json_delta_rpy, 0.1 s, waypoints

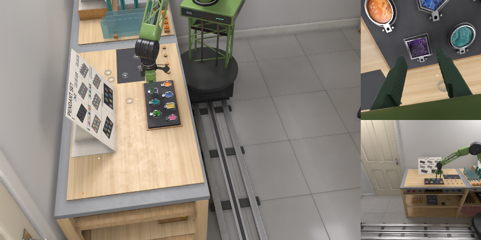R 962 38 54, 0 0 -100, 87 49 0, 49. Base. Camera 2161 704 1359, -61 -26 -75, -37 93 -3

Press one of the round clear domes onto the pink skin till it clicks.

{"arm": {"position": {"x": 50.1, "y": -44.7, "z": 10.0}, "rotation": {"roll": -0.4, "pitch": 0.1, "yaw": 0.2}, "grip": 0.48}, "base": {"forward": 0.3, "left": 0.0, "turn_left": 0.0}}
